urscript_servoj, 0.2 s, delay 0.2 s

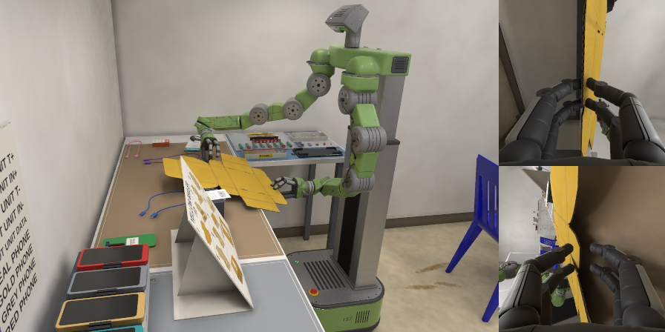R joints 22 41 23 18 117 -145 111, 592 -191 849, -8 90 -42, 33 -37 -87, 24, tips 18 -20 146, 18 20 147, -18 20 147, -18 -20 147. L joints -89 -42 38 73 -56 -109 -33, 337 19 760, 100 1 1, -1 1 100, 0, tips 19 12 145, 18 -1 144, -18 -2 144, -18 12 145. Torso joints 613. Base. Camera 780 1527 1464, -20 -91 -35, -98 20 3
servoj([0.3921, 0.7171, 0.4074, 0.3129, 2.0420, -2.5239, 1.9303]) # right
rq_move(207) # right
set_thumb([0.018, -0.020, 0.146]) # right
set_index([0.018, 0.020, 0.147]) # right
set_middle([-0.018, 0.020, 0.147]) # right
set_ring([-0.018, -0.020, 0.147]) # right
servoj([-1.5467, -0.7340, 0.6629, 1.2664, -0.9726, -1.9034, -0.5719]) # left
rq_move(255) # left
set_thumb([0.019, 0.012, 0.145]) # left
set_index([0.018, -0.001, 0.144]) # left
set_middle([-0.018, -0.002, 0.144]) # left
set_ring([-0.018, 0.012, 0.145]) # left
set_torso([0.613])
set_base([0.000, 0.000, 0.0000])

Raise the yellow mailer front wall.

servoj([0.3642, 0.6287, 0.4812, 0.3542, 2.0430, -2.4966, 1.9658]) # right
rq_move(218) # right
set_thumb([0.018, -0.016, 0.146]) # right
set_index([0.018, 0.016, 0.147]) # right
set_middle([-0.018, 0.016, 0.147]) # right
set_ring([-0.018, -0.016, 0.147]) # right
servoj([-1.5453, -0.7361, 0.6683, 1.2664, -0.9638, -1.9046, -0.5723]) # left
set_thumb([0.019, -0.009, 0.133]) # left
set_index([0.018, 0.028, 0.124]) # left
set_middle([-0.018, 0.025, 0.125]) # left
set_ring([-0.018, -0.018, 0.128]) # left
